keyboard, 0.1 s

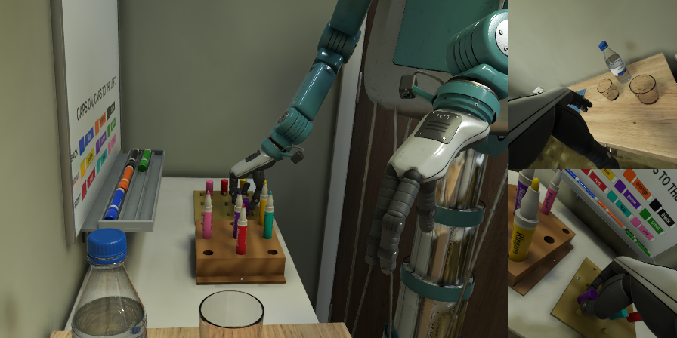R 4 428 1066, 0 100 0, -100 0 -6, 6, tips 15 30 124, 16 59 125, 6 44 72. L 174 211 457, 0 100 0, 67 0 75, 96, tips 15 12 123, 21 -106 124, 4 -106 125. Base. Camera 466, 2 30 95, 100 -6 0

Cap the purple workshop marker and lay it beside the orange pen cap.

R> r17 s3 x6 thumb 0 1 0 index 0 -1 0 middle 0 0 -1
